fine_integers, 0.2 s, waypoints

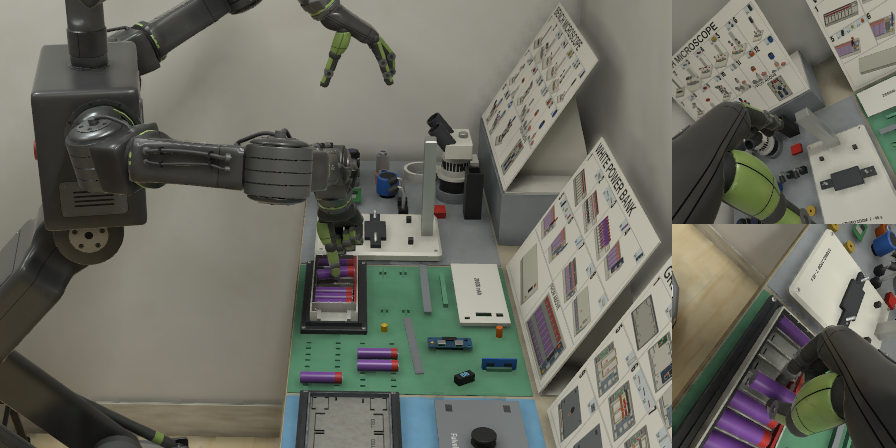R 419 -126 835, 7 -29 -95, 21 94 -27, 5, tips 15 32 124, 16 60 125, 7 45 63, -10 43 56, -22 42 51. L 490 68 1117, 0 0 -100, -100 0 0, 96, tips 15 12 123, 21 -106 124, 4 -106 125, -13 -107 122, -28 -104 102. Base. Camera 112 -1842 1743, 16 89 -43, 98 -17 1
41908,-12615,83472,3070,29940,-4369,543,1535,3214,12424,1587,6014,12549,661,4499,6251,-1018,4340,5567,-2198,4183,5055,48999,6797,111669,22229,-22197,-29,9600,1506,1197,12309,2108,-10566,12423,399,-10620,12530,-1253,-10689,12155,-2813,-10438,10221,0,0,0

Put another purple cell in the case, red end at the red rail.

41589,-12760,82812,3305,30023,-4302,0,1617,4422,12035,1696,4811,12224,658,4499,6240,-1031,4363,5553,-2118,4100,5122,48992,6788,111665,22239,-22204,-34,9600,1506,1197,12309,2108,-10566,12423,399,-10620,12530,-1253,-10689,12155,-2814,-10438,10221,2,7,2
